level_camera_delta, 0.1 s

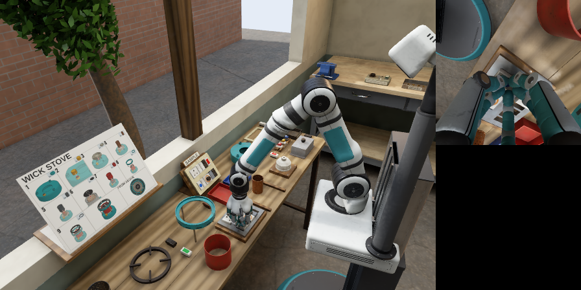R 44 978 906, 1 100 0, -61 0 79, 12, tips 0 -14 146, 12 -4 146, 9 12 146, -8 11 146, -13 -4 146. Base. Camera 1056, -3 54 84, 100 5 0

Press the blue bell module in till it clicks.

R501504500499500501501t500499500i501499501m500500500r499501501l498500500 B500500500
